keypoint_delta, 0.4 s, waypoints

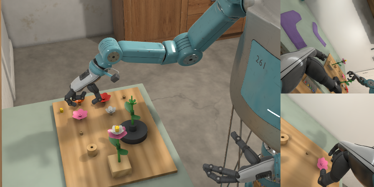R -206 841 1014, -1 100 -3, -98 -1 -20, 34, tips 15 13 110, 15 80 111, 6 43 74. L 205 745 699, -68 -2 73, 68 -40 62, 96, tips 15 12 123, 21 -106 124, 4 -106 125. Camera 924, -1 62 79, 100 1 0

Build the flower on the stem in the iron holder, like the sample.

R478533513507499485496500501t500500500i500500500m500500500
